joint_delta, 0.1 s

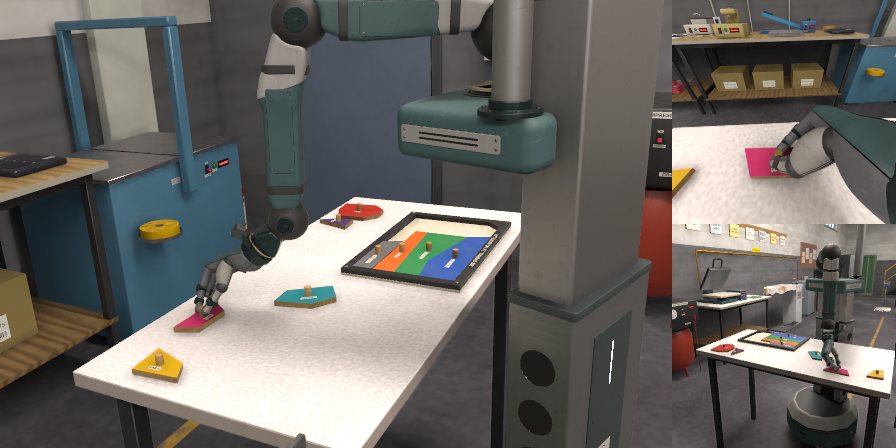R joints -41 79 100 -47 59, 455 392 828, -5 64 -76, 99 -5 -10, 1, tips 15 36 124, 16 60 125, 7 44 70. Torso joints 830. Base. Camera -569 985 1369, 70 -64 -32, -69 -72 -5

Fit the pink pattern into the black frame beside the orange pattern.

R500495501511484500t501508498i501493498m500500498 B500500500
